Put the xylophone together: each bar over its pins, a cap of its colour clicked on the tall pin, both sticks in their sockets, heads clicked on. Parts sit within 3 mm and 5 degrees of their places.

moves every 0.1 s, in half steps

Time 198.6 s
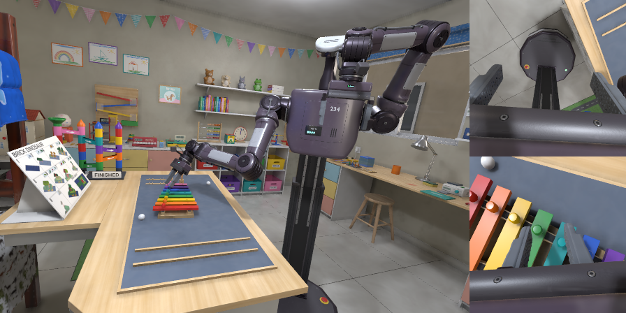C512 R426597510456581460432500574040e520555475 L581505425500600500404500527110e655424459

R470524380506472495500
R468522381505472496500
R469522383505472496500
R471520389506472495500
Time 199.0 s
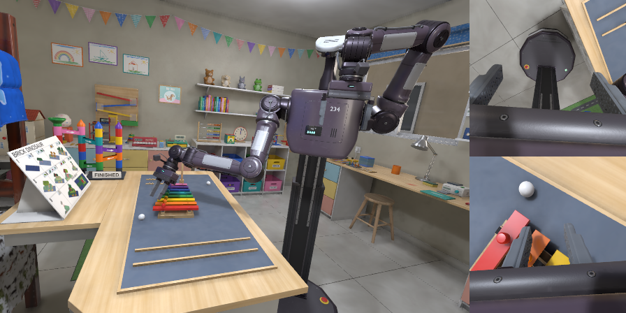C512 R419603483469584456418500557040e523559480 L581505425500600500404500527110e655424459

R474518399505474496500
R479512426504482499500
R486504455503490500500
R494500482500496500500
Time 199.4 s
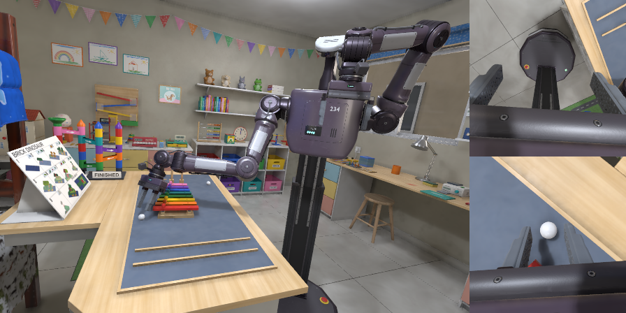C512 R415607465478587456410500545040e518559483 L581505425500600500404500527110e655424459

hold
hold
hold
R501506502
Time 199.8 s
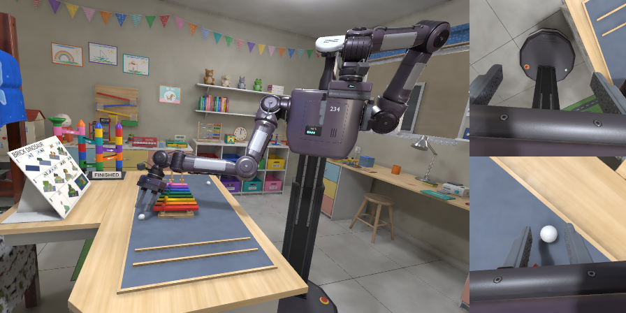C512 R415606465478587455410500544040e517559483 L581505425500600500404500527110e655424459

R501518502
R501528502500498500500
R501534502
R501530502
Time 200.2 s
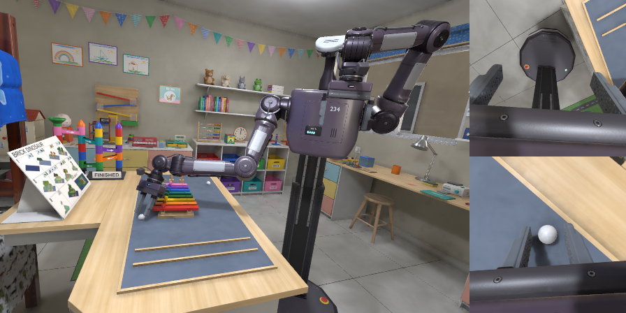C512 R415613464479587455410500543040e517559483 L581505425500600500404500527110e655424459

R501522502
R504510502
hold
hold
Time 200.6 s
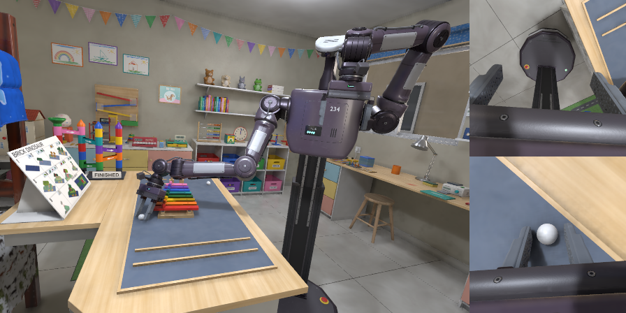C512 R415616465478587455410500543040e517559484 L581505425500600500404500527110e655424459

R501498502
R501498502500500500460
hold
hold
hold
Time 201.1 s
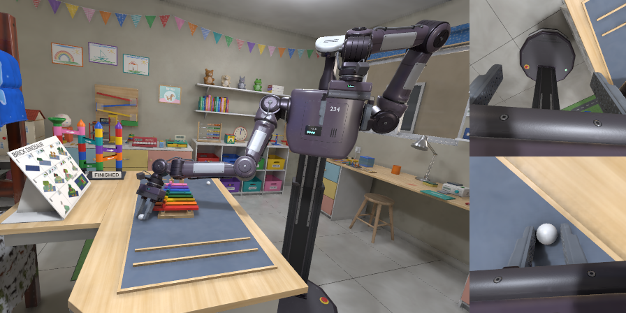C512 R415616465479587455410500543025e516559484 L581505425500600500404500527110e655424459

hold
hold
R503496500
R503482500
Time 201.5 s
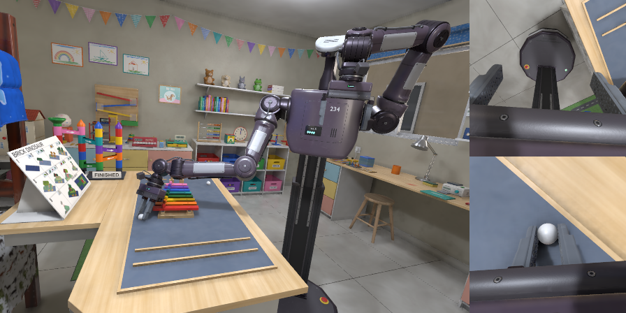C512 R415616465479587455410500543024e517559484 L581505425500600500404500527110e655424459

R501466504500502500500
R502446523500514500500
R502432546500526500500
R503434578500538500500
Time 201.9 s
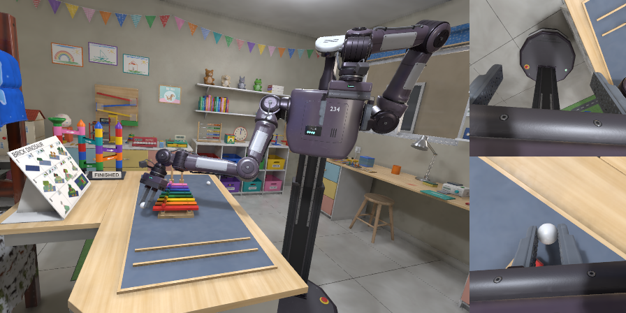C512 R414603472472587459417500556024e519560483 L581505425500600500404500527110e655424459

R503446603500546500500
R505456616498550501500
R505460619500550500500
R505464619500550500500
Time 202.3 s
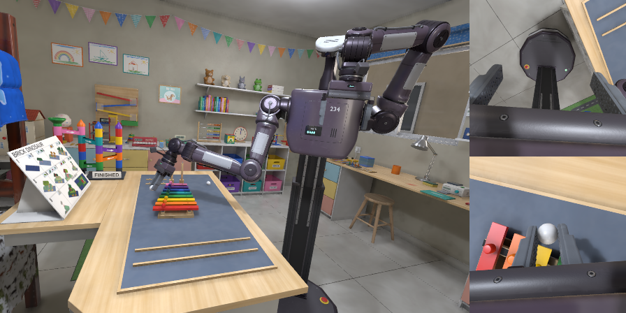C512 R415594497459587472444500583024e523563488 L581505425500600500404500527110e655424459

R505464619500550500500
R506464621500550500500
R506462621500550500500
R507462622500550500500
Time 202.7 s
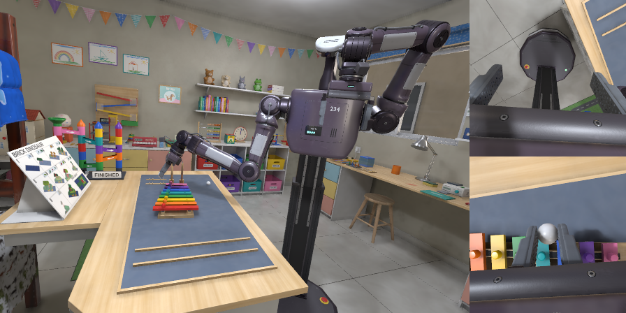C512 R416586524451586489479501598024e523566497 L581505425500600500404500527110e655424459

R509462621502550499500
R509462621502550499500
R509462621501548502500
R509464616501546502500
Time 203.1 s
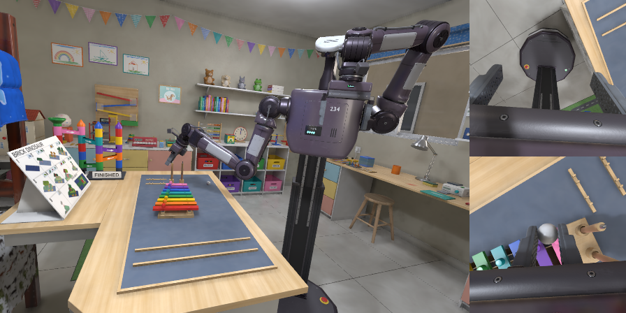C512 R417578550450586508517500599024e520567513 L581505425500600500404500527110e655424459

R509468601500542500500
R508476574500532500500
R506486545500520500500
R504492522
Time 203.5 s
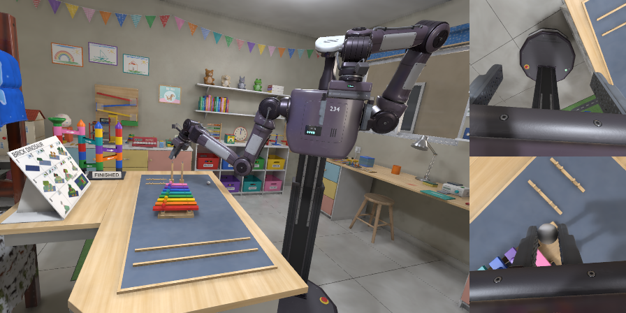C512 R418574565454587518537500593024e518566525 L581505425500600500404500527110e655425459

hold
hold
hold
hold
hold
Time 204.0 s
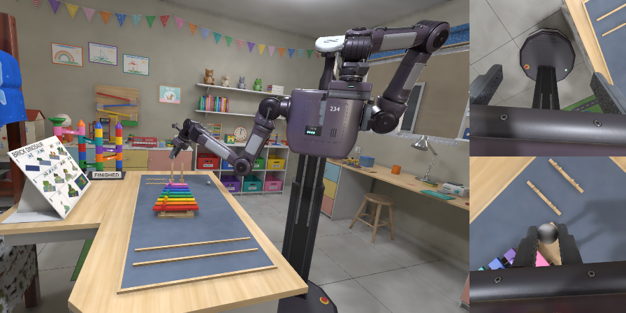C512 R418574565454587518537500593024e517565525 L581505425500600500404500527110e655424459

R504512502
R504522502
R504526502e499500486
R502526503
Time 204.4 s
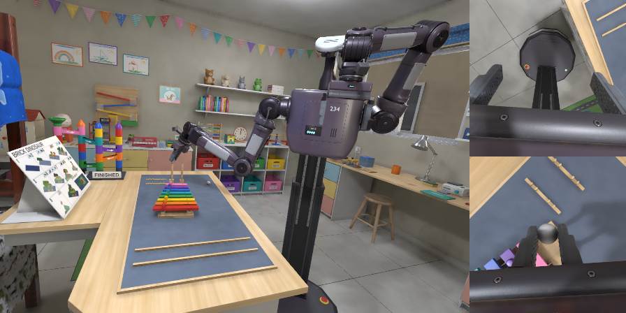C512 R418578565453586518537500593024e518566523 L581505425500600500404500527110e655424459

R503526500
R504534499
R504538499
R503542500
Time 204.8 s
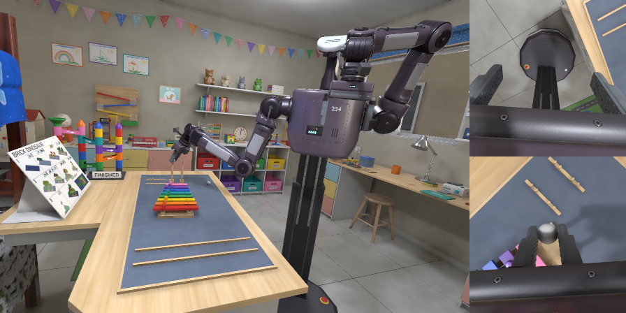C512 R419579565451585520537500593024e518566519 L582505424500600500404500527110e655424459

R503542500
R501540502497502492500
hold
hold
